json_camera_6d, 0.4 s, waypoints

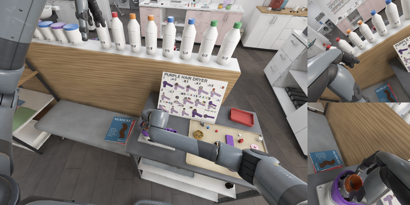R -38 122 738, -2 65 76, -40 -71 59, 22, tips 17 20 123, 26 71 125, 6 45 63, -14 43 56. L -198 -239 418, 0 66 75, -10 74 -66, 96, tips 17 13 122, 29 -106 123, 6 -107 125, -18 -107 121. Base. Camera 1625, 0 -66 -75
{"right": {"position": [-0.038, 0.122, 0.738], "rotation": [-0.918, 0.292, -0.269, -0.396, -0.705, 0.588], "gripper": 0.022, "thumb": [0.017, 0.020, 0.123], "index": [0.026, 0.071, 0.125], "middle": [0.006, 0.045, 0.063], "ring": [-0.014, 0.043, 0.056]}, "left": {"position": [-0.198, -0.239, 0.418], "rotation": [0.995, 0.075, -0.067, -0.101, 0.744, -0.660], "gripper": 0.096, "thumb": [0.017, 0.013, 0.122], "index": [0.029, -0.106, 0.123], "middle": [0.006, -0.107, 0.125], "ring": [-0.018, -0.107, 0.121]}, "base": [0.000, 0.000, 0.000]}

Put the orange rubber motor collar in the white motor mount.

{"right": {"position": [-0.039, 0.126, 0.742], "rotation": [-0.918, 0.292, -0.268, -0.396, -0.705, 0.588], "gripper": 0.024, "thumb": [0.017, 0.018, 0.123], "index": [0.026, 0.073, 0.125], "middle": [0.006, 0.045, 0.063], "ring": [-0.013, 0.043, 0.056]}, "left": {"position": [-0.199, -0.239, 0.418], "rotation": [0.995, 0.075, -0.067, -0.101, 0.744, -0.660], "gripper": 0.096, "thumb": [0.017, 0.013, 0.122], "index": [0.029, -0.106, 0.123], "middle": [0.006, -0.107, 0.125], "ring": [-0.018, -0.107, 0.121]}, "base": [0.000, 0.000, -0.001]}
